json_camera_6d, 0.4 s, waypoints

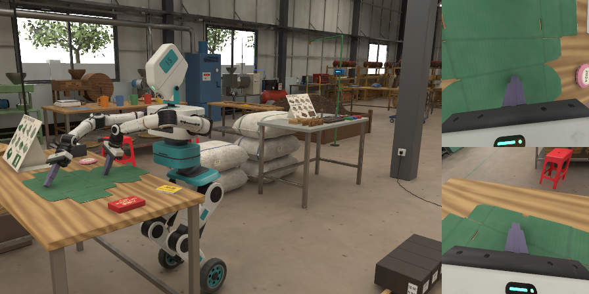R -811 175 1723, -16 81 -57, -86 18 49, 0. L -603 133 1934, -38 86 35, -64 -52 57, 0. Base. Camera 556, 0 -98 -21
{"right": {"position": [-0.811, 0.175, 1.723], "rotation": [-0.494, -0.561, -0.664, -0.855, 0.177, 0.487], "gripper": 0.000}, "left": {"position": [-0.603, 0.133, 1.934], "rotation": [-0.673, 0.008, -0.740, -0.637, -0.516, 0.573], "gripper": 0.000}, "base": [0.000, 0.000, 0.000]}

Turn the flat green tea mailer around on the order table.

{"right": {"position": [-0.832, 0.172, 1.754], "rotation": [-0.499, -0.550, -0.670, -0.853, 0.172, 0.493], "gripper": 0.000}, "left": {"position": [-0.575, 0.145, 1.897], "rotation": [-0.673, 0.012, -0.739, -0.641, -0.508, 0.575], "gripper": 0.000}, "base": [0.000, 0.000, 0.000]}
